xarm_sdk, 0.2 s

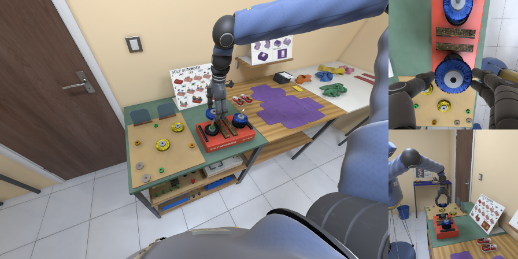R 657 -241 991, 1 0 -100, -99 -13 -1, 80, tips 0 -52 176, 15 50 178, -15 51 178. Head -12 47. Camera 134 -23 1453, 67 -14 -73, -21 -98 0
arm.set_servo_cartesian([657.3, -241.0, 991.3, -179.7, 0.0, -82.6])
arm.set_gripper_position(449)
arm.move_thumb(0.0, -52.1, 176.5)
arm.move_index(15.2, 50.3, 178.1)
arm.move_middle(-15.2, 51.3, 178.1)
head.move(-12.0, 46.9)

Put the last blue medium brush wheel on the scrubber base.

arm.set_servo_cartesian([657.1, -241.5, 985.9, -179.7, 0.0, -82.6])
arm.set_gripper_position(367)
arm.move_thumb(0.0, -36.0, 174.4)
arm.move_index(15.2, 37.4, 177.1)
arm.move_middle(-15.2, 37.3, 177.1)
